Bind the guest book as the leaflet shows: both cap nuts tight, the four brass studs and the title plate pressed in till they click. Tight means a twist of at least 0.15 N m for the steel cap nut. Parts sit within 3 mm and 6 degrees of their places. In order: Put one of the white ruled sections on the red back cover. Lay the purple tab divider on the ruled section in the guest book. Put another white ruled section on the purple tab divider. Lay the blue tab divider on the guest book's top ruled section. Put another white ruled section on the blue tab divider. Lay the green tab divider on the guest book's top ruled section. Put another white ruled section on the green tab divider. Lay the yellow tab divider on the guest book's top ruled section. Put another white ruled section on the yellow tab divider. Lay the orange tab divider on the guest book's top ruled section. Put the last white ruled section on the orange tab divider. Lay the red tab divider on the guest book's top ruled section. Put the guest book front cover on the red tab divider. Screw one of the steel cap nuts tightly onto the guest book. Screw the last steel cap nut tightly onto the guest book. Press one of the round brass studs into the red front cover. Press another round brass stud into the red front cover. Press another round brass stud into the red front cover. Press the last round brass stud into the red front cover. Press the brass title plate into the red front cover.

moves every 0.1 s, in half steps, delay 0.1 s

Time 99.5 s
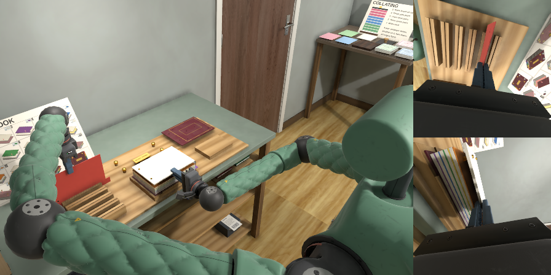C535 R466717501431503572498400502004e607714534 L377697478500600500430500571001e419634358

L504382500e514462525
R502496500498500498514 L504380500e514462531
R502498502500500500505 L508386501502500502500e514464525
L516404503504500506500e513468511
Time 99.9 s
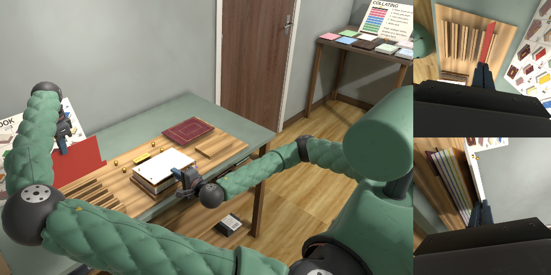C535 R466716502431508572494400506008e607713534 L377674478500600500430500571001e421624358

L534436504513500511500
R504498500 L553472509519500519500
R512496499 L567500508524500525500
R524494498 L577512511528500528500
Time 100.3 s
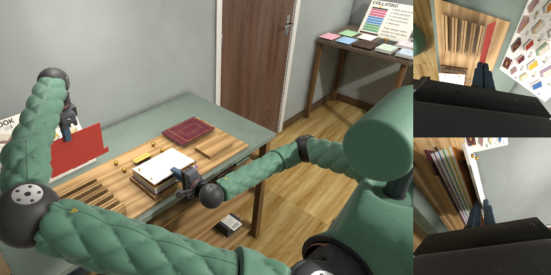C535 R466717502431508572494400505009e607713534 L384664479490599510431486570001e422618352

R542494499 L581516511530500528500e493506454
R554492502e539492512 L583516511530500528500e496504462
R563488512498500498500e551486517 L583516511528500528500
R568486526498500496514e565480520 L583518511528502528500
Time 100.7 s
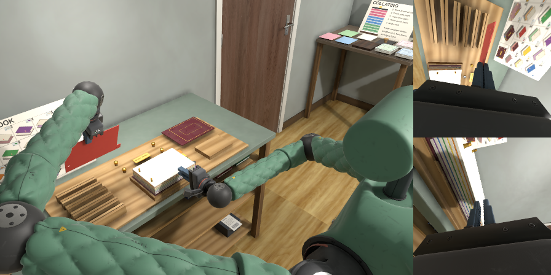C535 R475716502431508572494400506009e613713536 L400668482470591530436458564001e420617339

R571486551496500496500e584472523 L581516511530502526500
R573486577494500494500e604460527 L583518511530502528500
R574484593491500493500e612452525 L583518509530500528500
R574486595491498493500e613448519 L583514509530500528500
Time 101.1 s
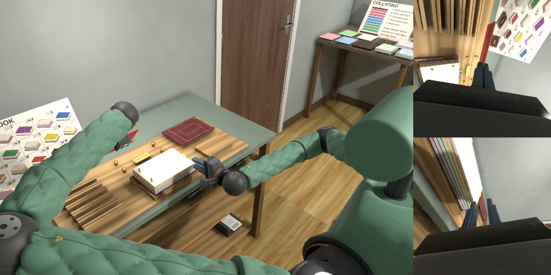C535 R489713514431513572491401509023e630707540 L417672484453575547448433554001e420619334

R566490594491498491500e605446515 L581514509528500528500
R554494595487498489500e589450508 L581516509528500528500
R525504601483500483500e557450510 L579518509528502528500
R501514608479500479500e523450511 L577524509530502528500
